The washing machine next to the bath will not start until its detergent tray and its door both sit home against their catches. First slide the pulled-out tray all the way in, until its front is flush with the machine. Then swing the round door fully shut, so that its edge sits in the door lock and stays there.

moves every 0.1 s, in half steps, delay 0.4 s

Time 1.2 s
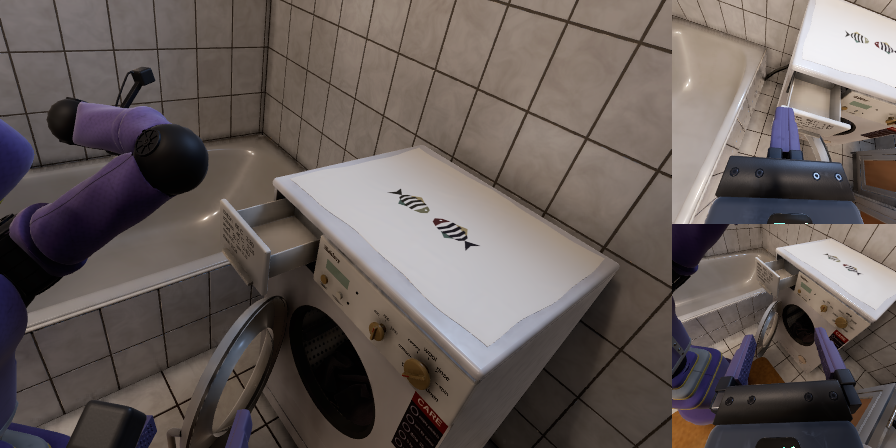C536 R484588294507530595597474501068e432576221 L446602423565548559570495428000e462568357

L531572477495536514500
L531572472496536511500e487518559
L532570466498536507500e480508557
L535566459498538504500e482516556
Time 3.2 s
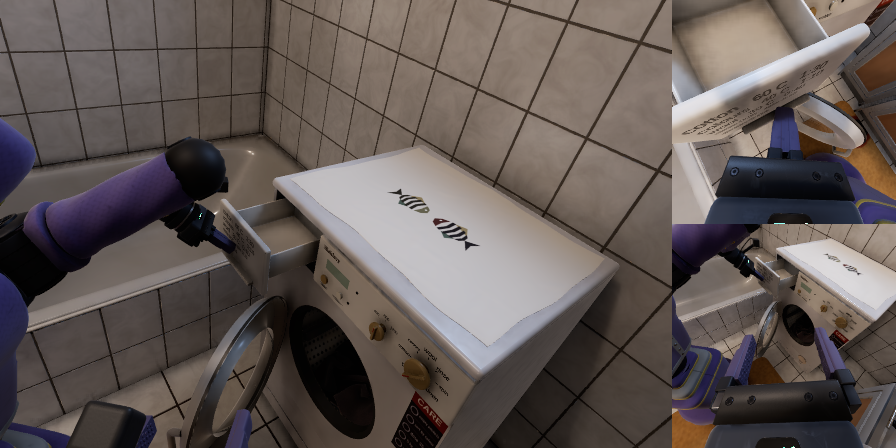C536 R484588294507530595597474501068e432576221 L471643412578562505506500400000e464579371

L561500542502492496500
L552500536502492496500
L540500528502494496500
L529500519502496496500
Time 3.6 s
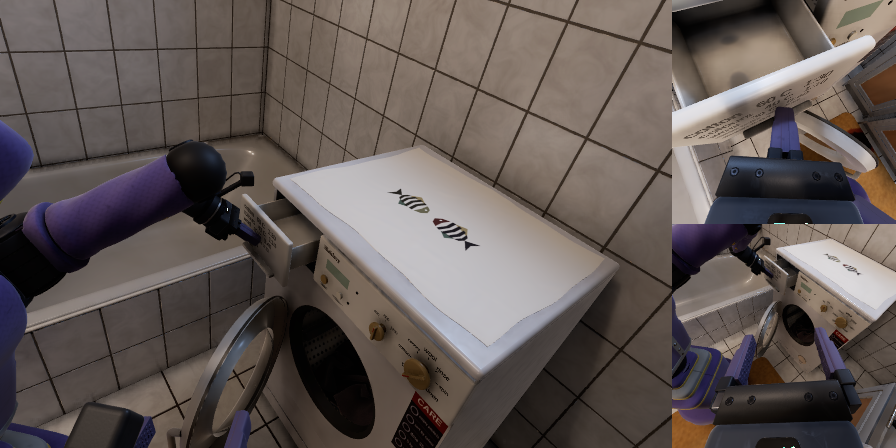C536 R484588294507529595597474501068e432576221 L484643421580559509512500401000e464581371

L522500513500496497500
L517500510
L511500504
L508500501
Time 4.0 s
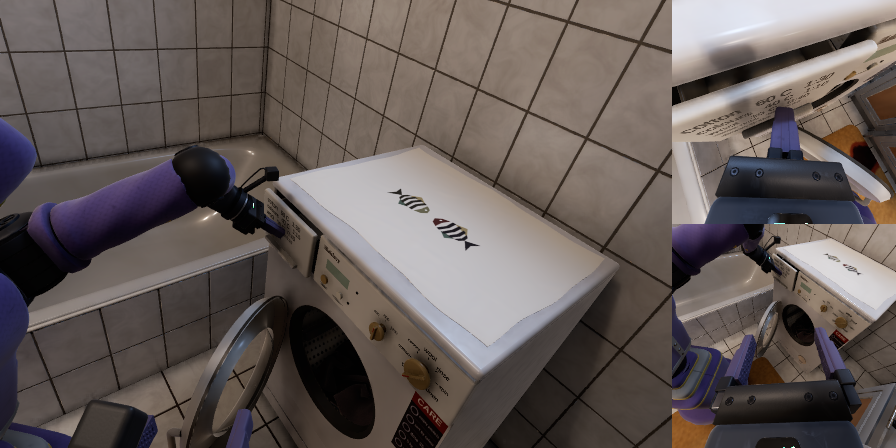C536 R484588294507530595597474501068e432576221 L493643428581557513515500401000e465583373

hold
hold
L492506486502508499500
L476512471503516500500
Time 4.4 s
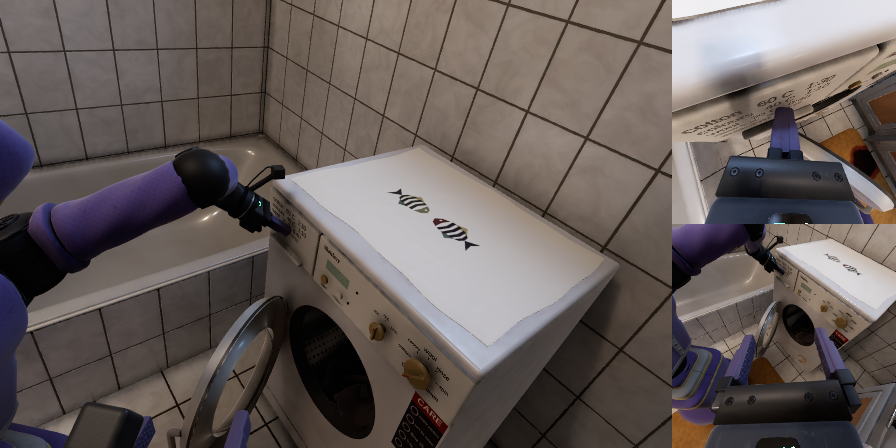C536 R484588294507529595597474501068e432576221 L495643430581557513517499401000e465584374

L460526452502524503500
L448536436502532503500
L443544433501536504500
L445548432501538504500
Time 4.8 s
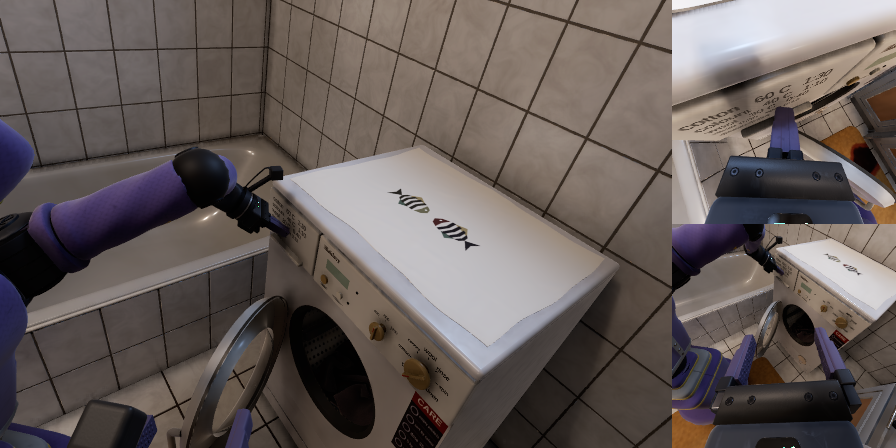C536 R484588295507530595597474501068e432576221 L492644427581557509511500401000e464584374

L449552434501538504500
L451556434499538506500e483546545
L454560434499536506500
L457562435499536506500
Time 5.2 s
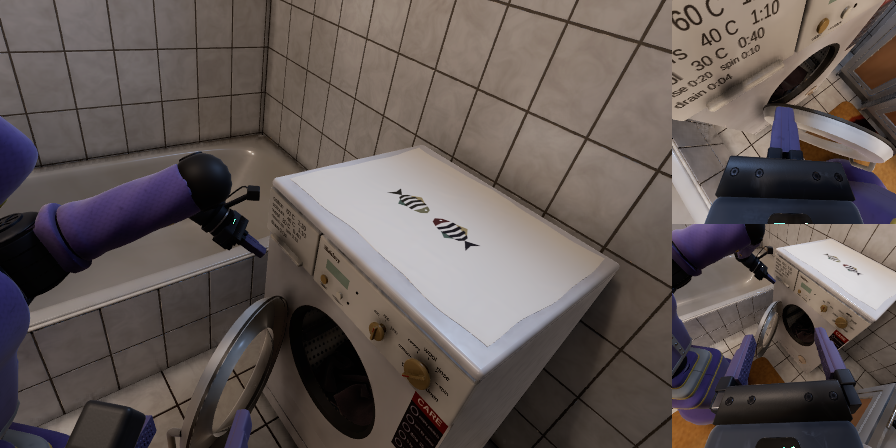C536 R484588294507529595597474501068e432576221 L480653414580560489485502401000e464588377

L468564437499538506500
L482566441501536504500
L497556455501526504500
L507540470500514503500
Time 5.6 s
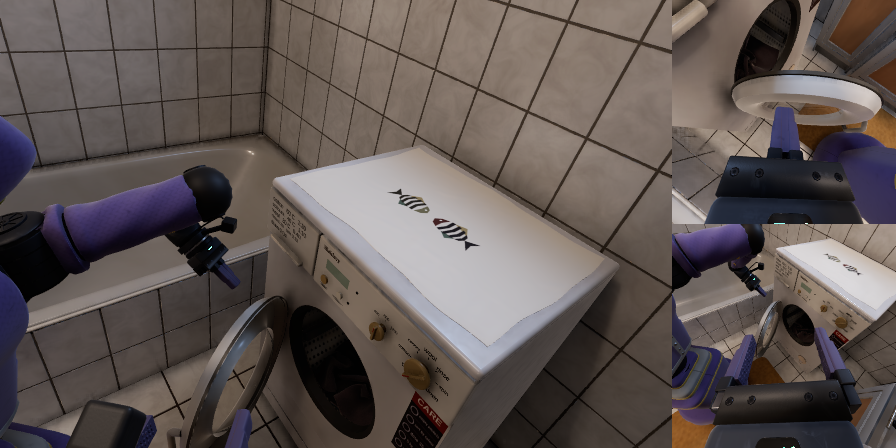C536 R484588294507530595597474501068e432576221 L470666401572562469459501409000e464597381

L509520481501506502500
L504506492501502502500
hold
hold
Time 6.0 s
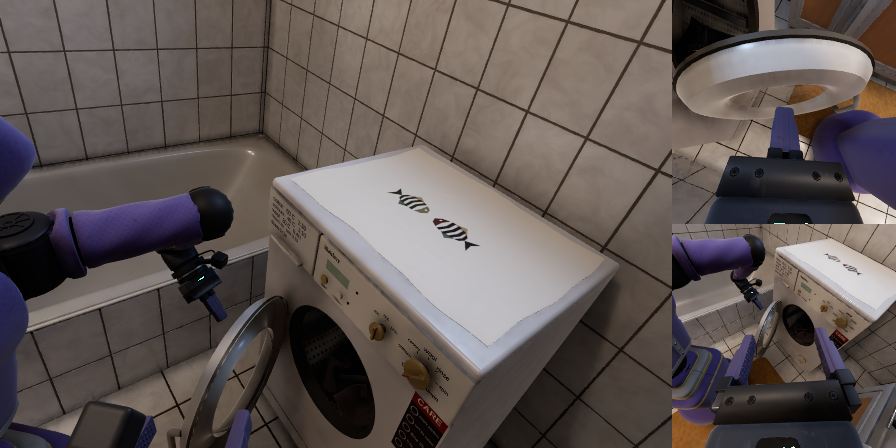C536 R484588294507530595597474501068e432576221 L468678392563564455442500419000e465605381

L513500488
L526502481
L533502478499498498500
L539500476499494498500
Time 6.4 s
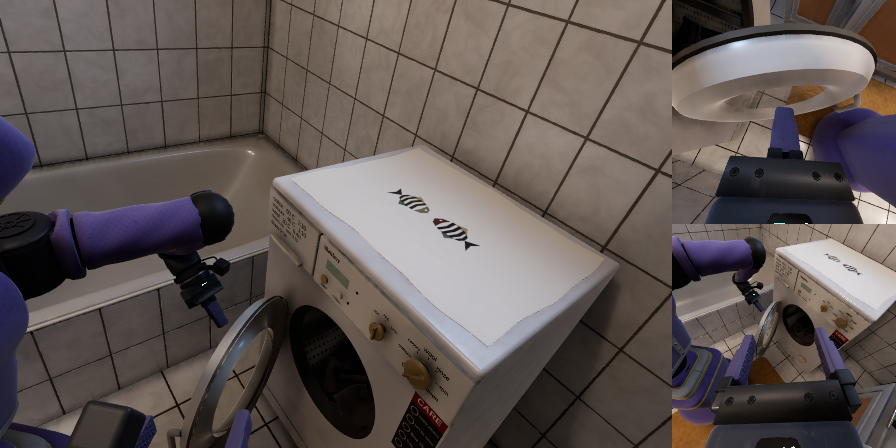C536 R484588294507530595597474501068e432576221 L468678391562564455441500419000e465605380

L550500473499486498500
L563502471499480498500
L571502475498476497500
L573500481499476496500e511504477
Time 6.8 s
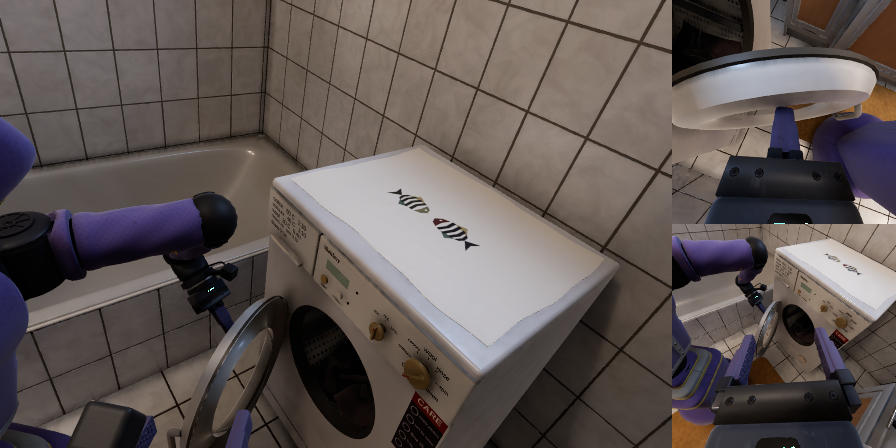C536 R484588294507530595597474501068e432576221 L475678387563564456443500418000e467603376

L573500488499476496500e516516464
L574502493499476496500e512522469
L572502499499476496500e508524474
L569500506499478496500e507526475
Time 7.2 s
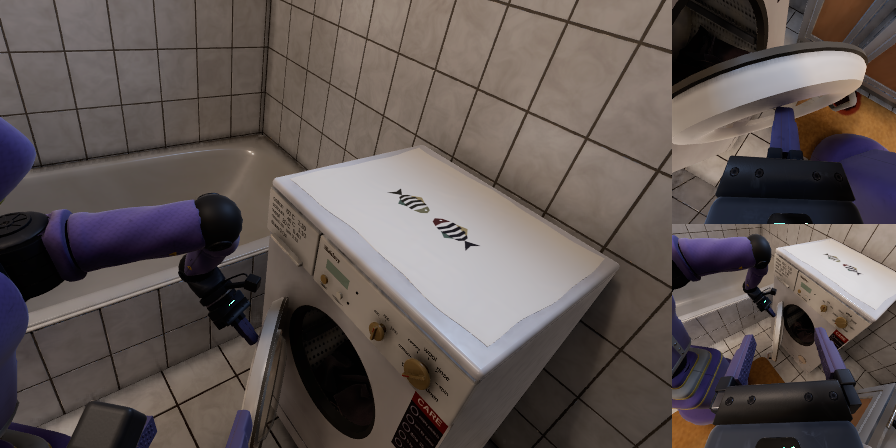C536 R484588294507530595597474501068e432576221 L492678382572562468460500408000e471601369

L563500511499480496500e504526482
L554502512501480494500e501526492
L545502514502484496500e500526497
L535500514500488497500e498524501
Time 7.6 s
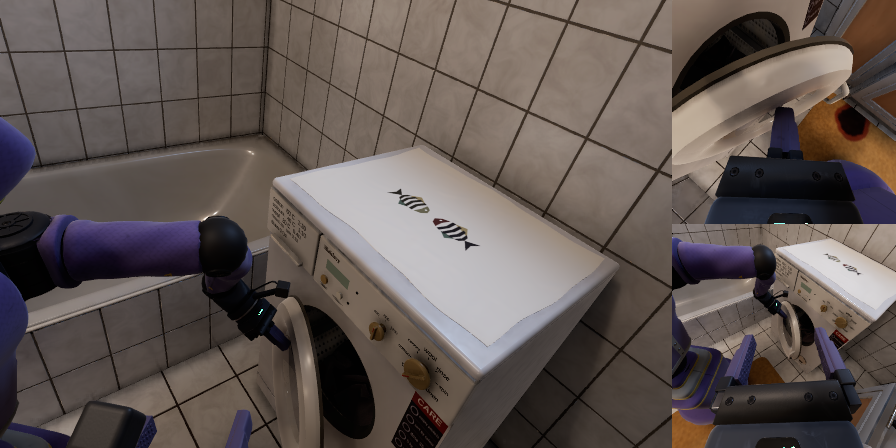C536 R484588294507530595597474501068e432576221 L506678382577560479474499403000e474604358

L528500511500490497500e498522507
L522502509502492499500e497518510
L518502507502494499500e498518514
L514502505502496499500e497516517
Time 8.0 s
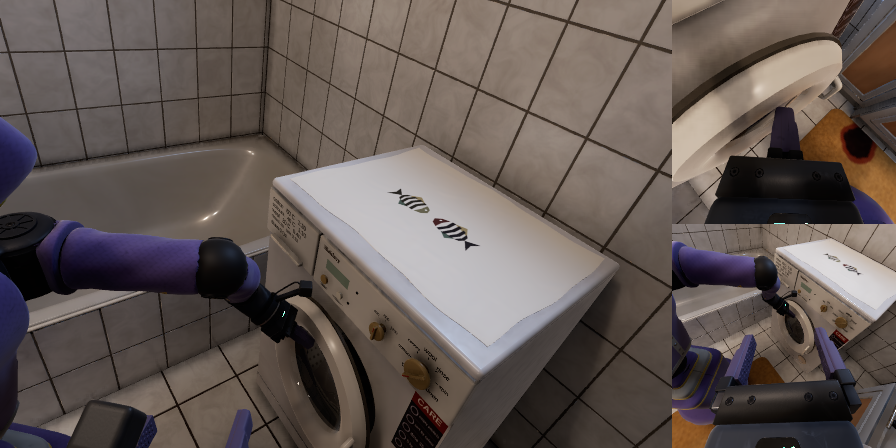C536 R484588294507530595597474501068e432576221 L516678386581557488486499401000e475608353

Le497514517
L507502502
hold
hold
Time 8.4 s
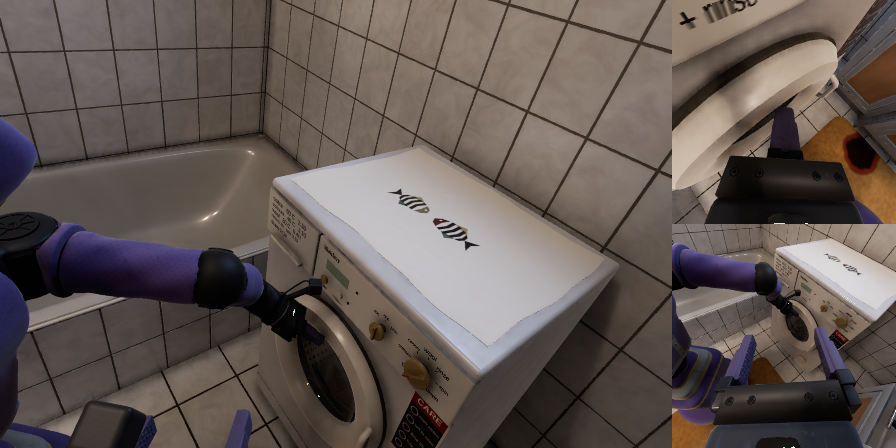C536 R484588294507529595597474501068e432576221 L519678387582557492490500400000e475610351

L488502491e498506501
L467498479501498502540e500510483
L442490466500500503540e499512461
R500500493 L426478457500500503540e496516454
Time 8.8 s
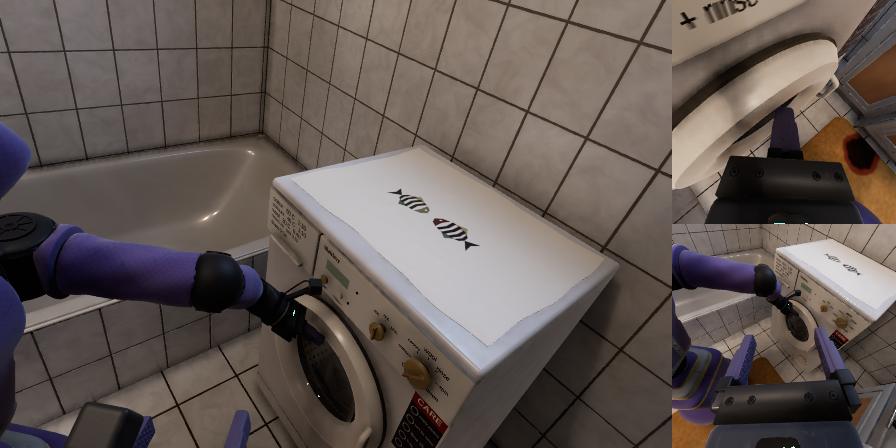C536 R484588294507529595597474501068e432576221 L519678387582557492490500400000e475611351

L421470457502500503540e496506464
L426468460502502503540
L445474469500502503529
L463482477
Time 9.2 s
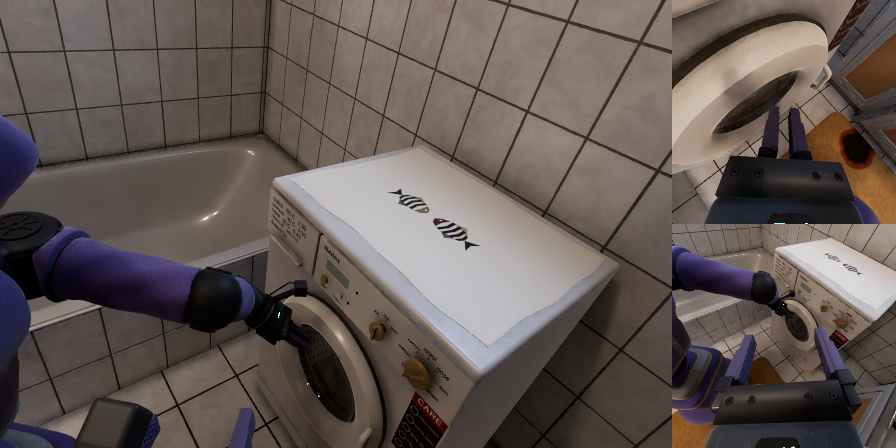C536 R484588294507530595597474501068e432576221 L507675382581558493491500400025e474612339

L483492487
hold
hold
hold
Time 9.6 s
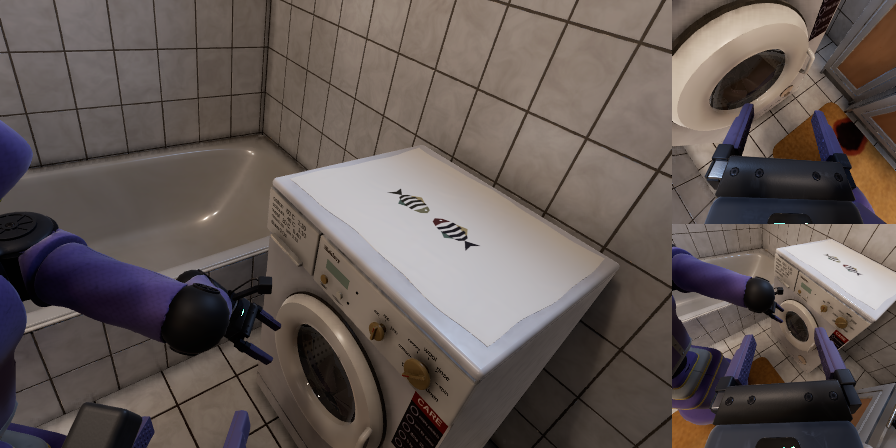C536 R484588294507529595597474501068e432576221 L494668375580560493491501400068e473609332

hold
hold
L504504495
L505506494
hold
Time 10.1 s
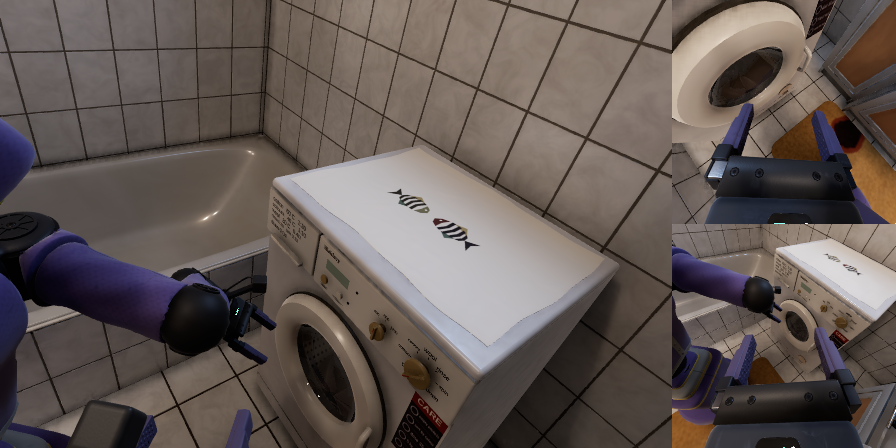C536 R484588294507530595597474501068e432576221 L493668375580560493491500400068e473609332

hold
L502502496
hold
hold
hold
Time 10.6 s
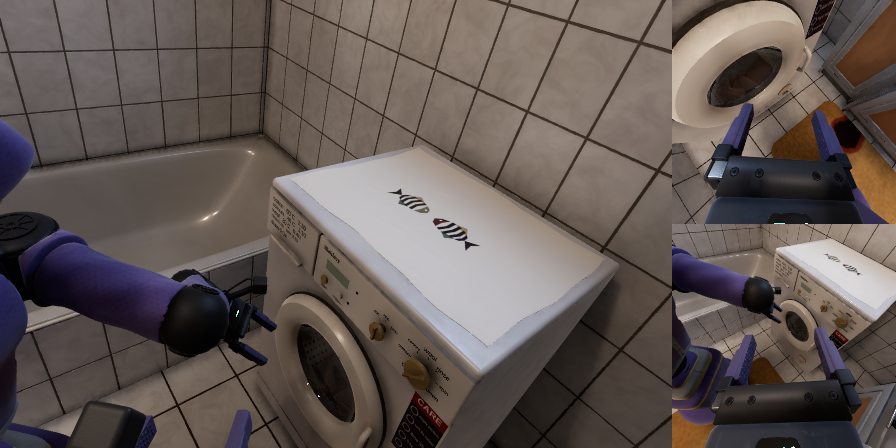C536 R484588294507530595597474501068e432576221 L493668375580560493491500400068e473609332

hold
hold
hold
hold
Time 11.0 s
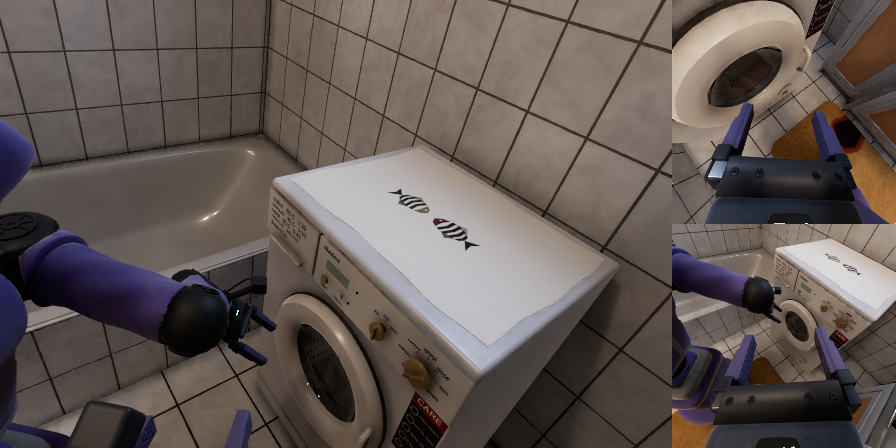C536 R484588294507530595597474501068e432576221 L493668375580560493491500400068e473609332

hold
hold
hold
hold
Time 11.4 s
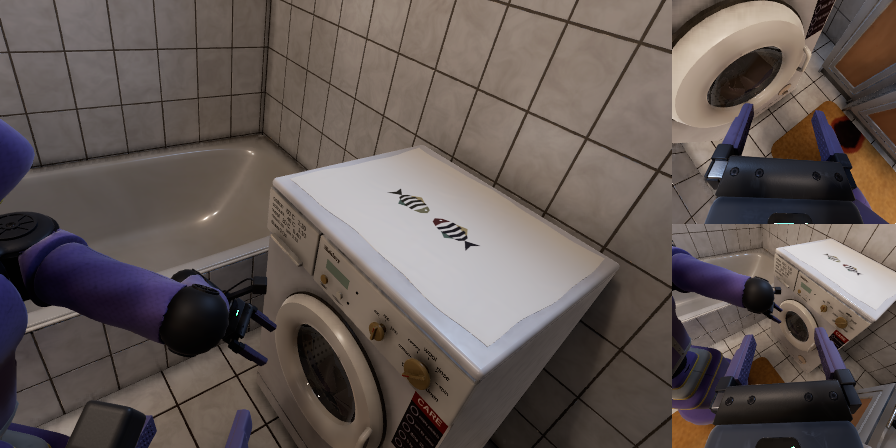C536 R484588294507530595597474501068e432576221 L493668375580560493491500400068e473609332

done
